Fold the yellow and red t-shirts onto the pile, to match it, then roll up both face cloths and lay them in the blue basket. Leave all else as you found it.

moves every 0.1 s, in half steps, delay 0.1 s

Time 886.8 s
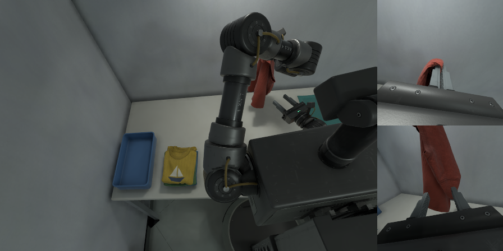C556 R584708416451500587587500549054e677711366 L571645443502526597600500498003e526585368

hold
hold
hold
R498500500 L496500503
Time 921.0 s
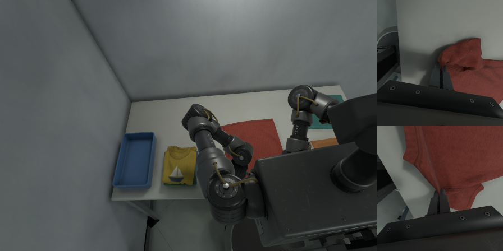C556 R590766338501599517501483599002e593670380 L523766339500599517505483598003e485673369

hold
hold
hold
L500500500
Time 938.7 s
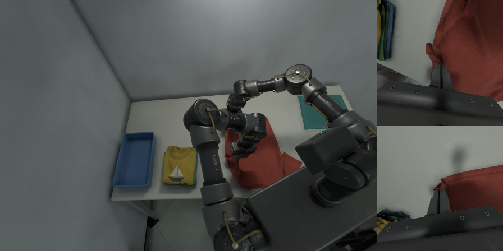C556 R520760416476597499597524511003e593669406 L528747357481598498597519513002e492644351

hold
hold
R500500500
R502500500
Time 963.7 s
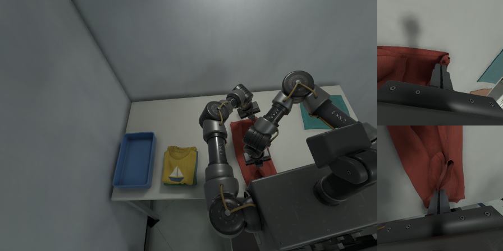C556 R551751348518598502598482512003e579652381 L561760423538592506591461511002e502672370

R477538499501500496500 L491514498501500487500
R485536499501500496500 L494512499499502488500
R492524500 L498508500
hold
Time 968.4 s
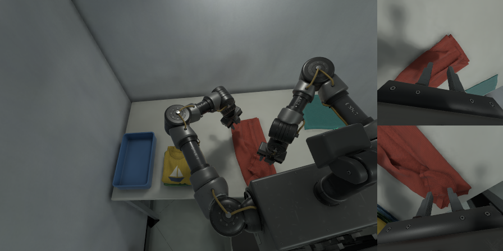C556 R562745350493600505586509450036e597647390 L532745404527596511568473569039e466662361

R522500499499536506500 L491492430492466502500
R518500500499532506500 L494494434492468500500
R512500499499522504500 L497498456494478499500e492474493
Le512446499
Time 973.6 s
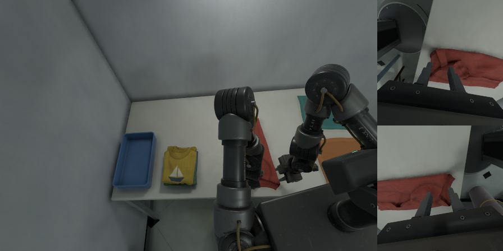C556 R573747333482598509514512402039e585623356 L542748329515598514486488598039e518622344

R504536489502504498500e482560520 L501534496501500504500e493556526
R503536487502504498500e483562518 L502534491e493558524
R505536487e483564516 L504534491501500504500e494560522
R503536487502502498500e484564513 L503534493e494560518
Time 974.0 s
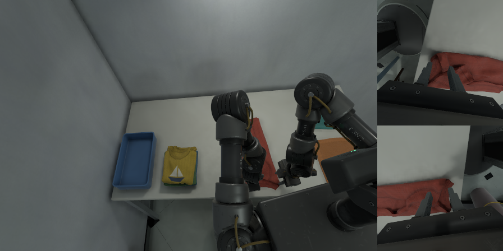C556 R574755331484598510512513402039e582635360 L542756328513598514486488598039e516634349

R504536489502502498500e486564513 L501534496503500504500e494560518
R504536489502502498500e488566511 L501536496e493562516
R504534489502502498500e490562510 L503532493501500504500e493558514
R502522491502502498500e495542507 L501522496
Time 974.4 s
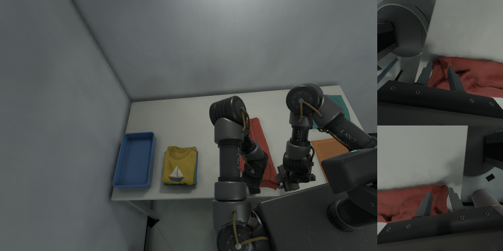C556 R575763329485598512511513402039e579648363 L543763327511598515487486598039e515646353

hold
hold
hold
hold
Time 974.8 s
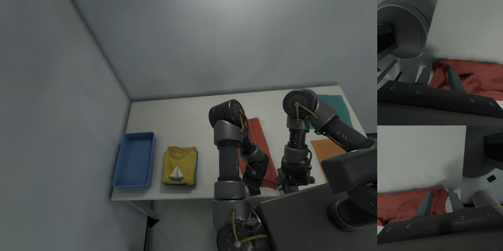C556 R575765328486598512510514401039e579653364 L543766327510598515487486598039e514650354

R500502500 L500502500
R500508500e505516505 L500506500e489516504
R500512500e511526512 L502510500e481526506
R500512502e513530516 L500512500e477528505
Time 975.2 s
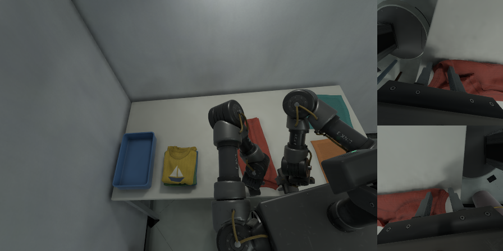C556 R575766328486598512510514402039e579654364 L543766327510598515487486598039e513651354

R500510502e513526514 L500512502e482526504
R500512500e513528512 L500512502e480526504
R500512500e513528512 L500510500e482528504
R500512500e513530512 L500512500e480526502
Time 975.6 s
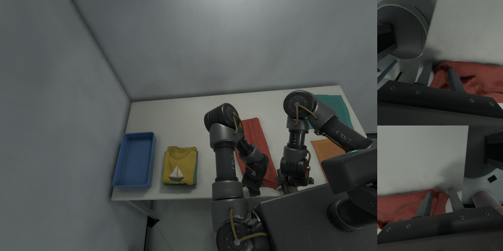C556 R575769328486598512510514402039e581660367 L543769327510598515487486598038e509657355

R500500500e495496497 L500500500e504496499
L500500500500500500503e512492499
Le512494499
hold
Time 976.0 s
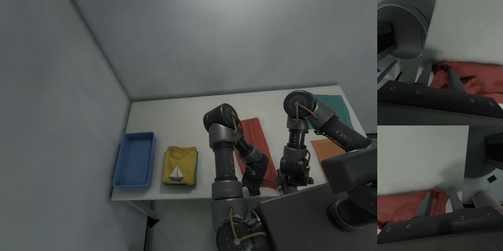C556 R575769328486598512510514401039e582660368 L543769327510598515487486598038e509658355

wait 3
R502502500 L500502498
hold
R502504500
L500504498
hold
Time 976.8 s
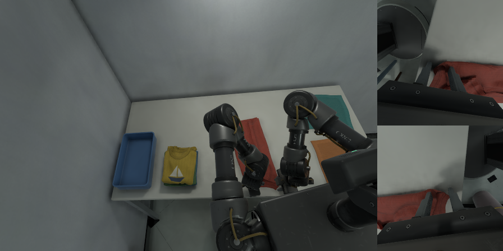C556 R575769328486598512510514401039e582660368 L543769327510598515487486598040e509658355

R502504500500500500495 L500504498500498500494
hold
R502504498
L500502500
R500504500500500500495 L500502500500500500494
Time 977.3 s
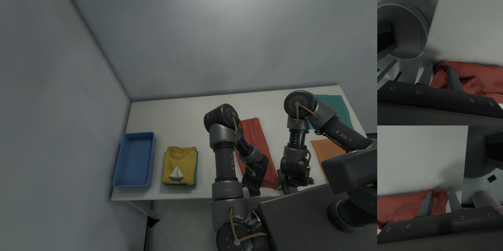C556 R575769328486598512510514401034e582660368 L543769327510598515486486598034e509658355

R500504498 L500504498
hold
hold
R500504498502500500495 L500502498500500500495
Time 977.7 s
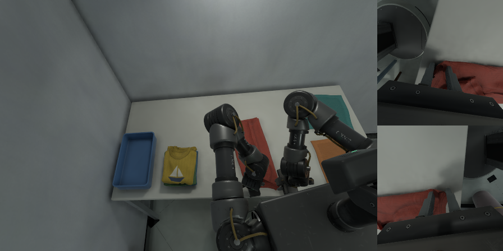C556 R575769328486598512510514401028e582660368 L543769327510598515486486598028e509658355

L500504498
R500504498500500500500
hold
hold
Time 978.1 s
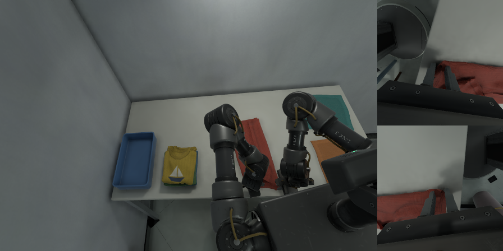C556 R575769327486598513510514402023e581660367 L543769326510598515486486598023e509658355

hold
hold
R500502498
hold
R500504498
hold
hold
hold
hold
hold
hold
hold
hold
L500504500
hold
hold
hold
hold
hold
hold
hold
hold
hold
hold
hold
L500502500
hold
L500504500
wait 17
R500504498500500500494 L500502498502500500494
hold
R502504498 L500504498
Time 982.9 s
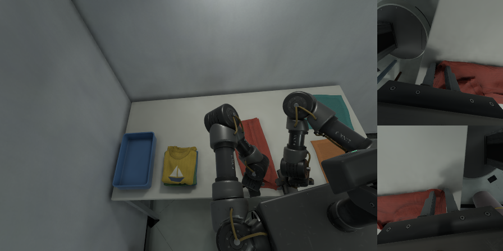C556 R575769327486598513510514402023e581661367 L543769326510598516486486598023e510658355

hold
R500502498
hold
R500504498500500500495 L500504498498500500494
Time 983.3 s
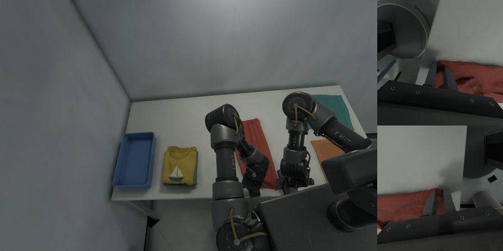C556 R575769327486598513510514402017e581661367 L543769326510598516486485598017e510658355

hold
R500504498500500500497
L502504500500500498500
R500504498498500500497 L502504500500500498496
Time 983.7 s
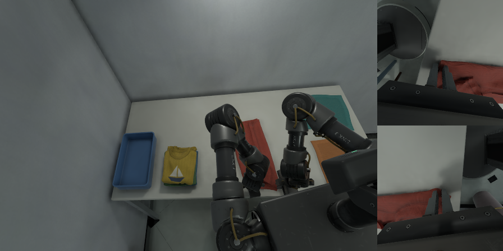C556 R575769327486598513510515402010e580661366 L543769326510598516486486598012e510658355

L500504498
R500504498 L500504498
L499504496
R499504496
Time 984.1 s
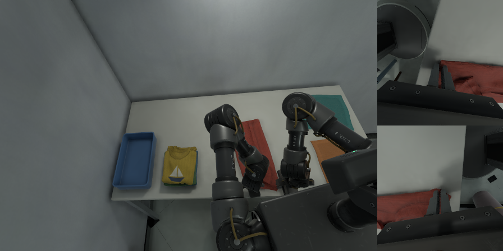C556 R575769327486598513510514402005e580661367 L543769326511598516486486598008e510659355

hold
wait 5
R500502500
hold
R500504500
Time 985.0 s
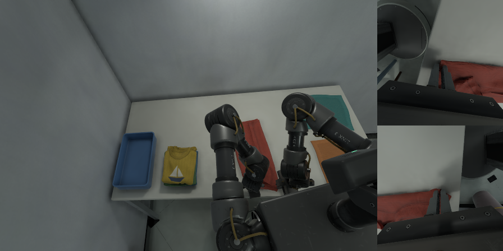C556 R575769326486598513510514402005e580661366 L543769326511598516486486598008e510659355

hold
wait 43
R500500500 L500500500498500500500
R500496500498500498500e515506511 L500496500496500501500e482502500
R500490502498500498495e525502519 L500490500494500501500e471502498
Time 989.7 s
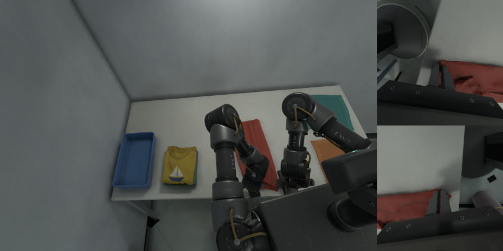C556 R575769326486598512510514401004e580661366 L543769326511598516486486598007e510658355

R501484504496500499500e531500522 L501484504e467496499
R500474508e538494525 L500476508496500501495e465490497
R498468511496500499500e549490529 L498468511496500501500e458486497
R499458515496500499500e550472526 L499458515496500499500
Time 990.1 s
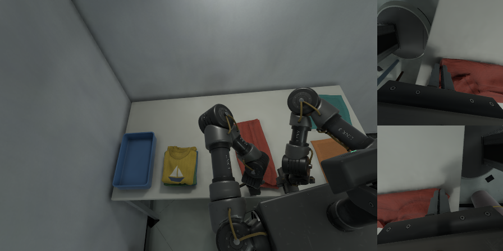C556 R575765327487599510510511401002e586661370 L543765327510599512486489598006e504658355

R498452521496498499500 L498452521496502499500
R496442531494498499500 L496444531494502499500
R495436542494500499500 L496436540492500500500
R493432553492500500500 L496432548492500500500
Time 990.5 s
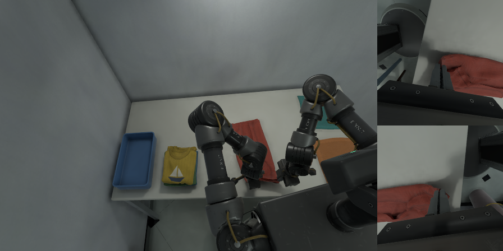C556 R575756331488599507511508401002e597653375 L542756330511599509487492599003e496649353

R492432559492500500500 L493430555494500499500
R493430563492498500500 L492430559493502497500
R493432563494498499500 L492432561491502498500
R491436565494498499500e573448495 L492436561492500500500e471450471
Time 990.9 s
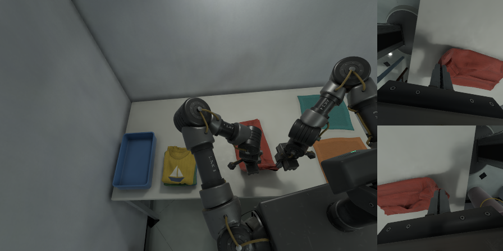C556 R573741344488599501512502401002e617640379 L541741342512599503488498599003e485636347

R491442565492500500500 L492440561492500500500e485456477
R493446565492500500500 L494446560494500499500e490466482
R494450567494500499500 L495450562494500499500e493474485
R492458567493500497500 L492458561494502499500e502482489
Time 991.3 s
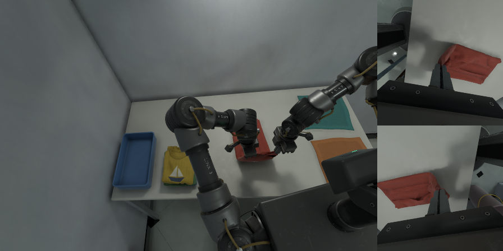C556 R572729357488599495512497401002e630631378 L539729354512599498488503599003e480628341

R491464563493500497500 L492464559492502500500e507486494
R492472559492498500500 L493472555492500500500e510492500
R493478555494498499500 L495478552494500499500e515496505
R495484552494500499500 L494484550494500499500e518500506
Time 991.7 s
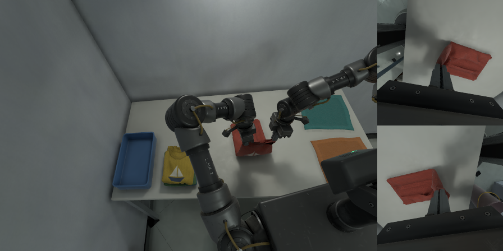C556 R570722369489599490513492401002e635628377 L538722366513599493489509599003e481625340

R495488546494500499500 L495490544494500499500
R496494529 L496494528496500499500
R499498513
L500500500
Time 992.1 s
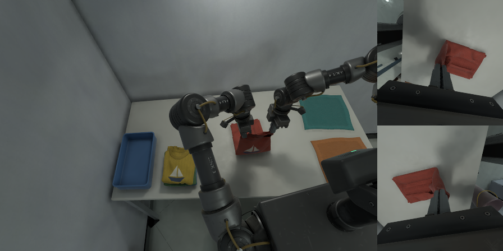C556 R569720377490599486513488402002e634628377 L537720373513598489489513599003e484625341

hold
hold
hold
hold
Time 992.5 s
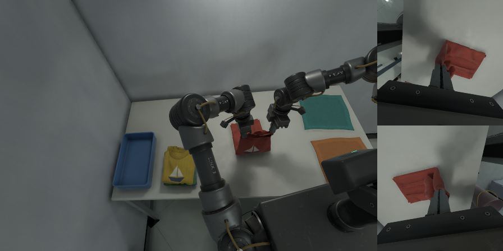C556 R569720377490599487513488402002e634628377 L537720373513599489489512599003e484625341

hold
hold
hold
hold
hold
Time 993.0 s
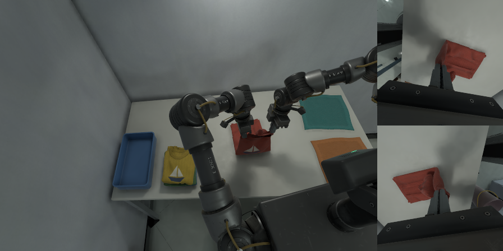C556 R569720377490599487513488402002e634628377 L537720373513599489489512599003e484625341

hold
hold
hold
hold
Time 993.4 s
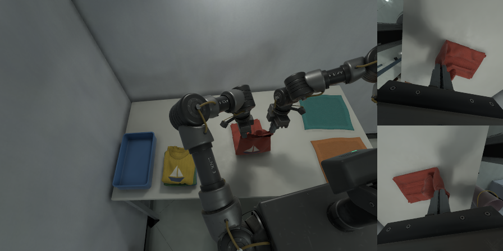C556 R569720377490599487513488402002e634628377 L537720373513599489489512599003e484625341

hold
hold
hold
hold
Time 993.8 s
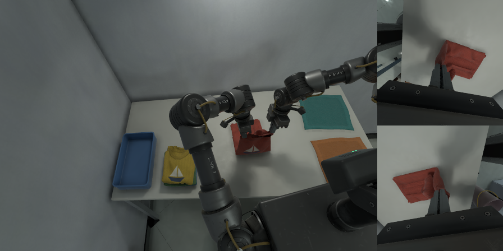C556 R569720377490599487513488402002e634628377 L537720373513599489489512599003e484625341

hold
hold
hold
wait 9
R501500496 L501500496 B502500500
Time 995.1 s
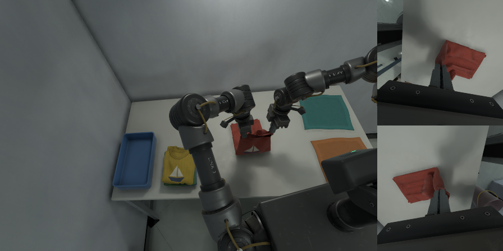C556 R569720377490599487513488402002e634628377 L537720373513599489489512599003e484625341

R502500491 L502500491 B504500500
R502500489 L502500489 B506500500
R503500485 L503500485 B507500500
R504500481 L504500481 B510500500
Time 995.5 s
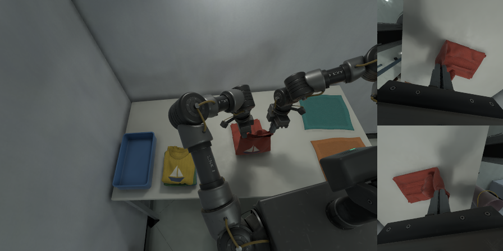C556 R569720377490599487513488402002e634628378 L537720373513599489489512599003e483625343

R507500474 L505500474 B512500499
R507500474 L507500474 B513500499
R508500472 L508500472498502500500 B514500499
R506500470 L508498470 B515500500
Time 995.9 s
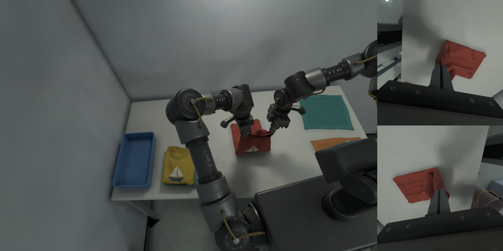C556 R569720377490599487513488402002e635628382 L537720373513599489489512599003e481625346

R507500466 L507500466 B516500500
R507500466 L505500466 B517500500
R507500466 L505500466 B517500500
R507500466498500498500 L507498466e497492495 B517500500
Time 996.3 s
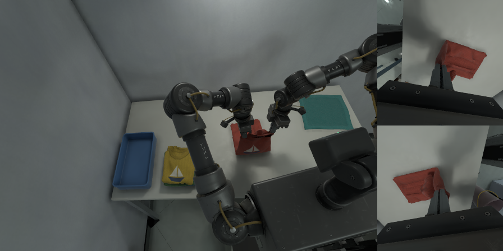C556 R569720377490599487513489402002e635628388 L537720373513599489490513599003e479624352

R507500466 L509500465e499490494 B516500499
R509500467 L509500467 B515500499
R508498470e503490495 L508500470 B514500499
R506498472 L506498472 B514500500
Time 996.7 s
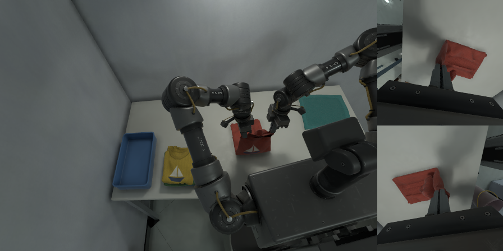C556 R570720377490599486513488402002e633627395 L538720373513598489490513599003e477623358

R505500476 L503500477 B512500500
R504500479 L504500479 B511500500
R505500483 L505500483 B508500500
R503498485 L505498485 B506500500
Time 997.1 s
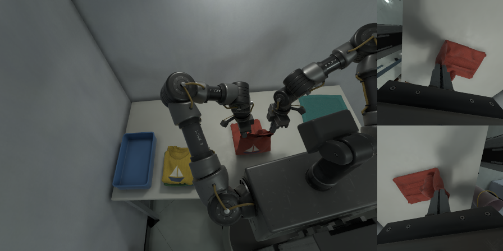C556 R570720377490599486513488402002e632626399 L537720374513598489490513599003e475622363

R502498489 L502500489 B504500500
R501498494 L501500494
L500500498
hold
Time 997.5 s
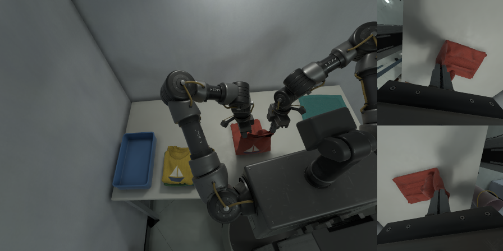C556 R570720377490599486513488402002e632626401 L538720373513598489490513599003e475622364

hold
hold
hold
hold
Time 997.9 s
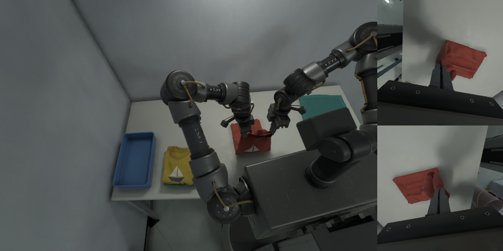C556 R570720377490599486513488402002e632626401 L538720373513598489490513599003e475622364

hold
Le512480491
Le529454482
Le545436472
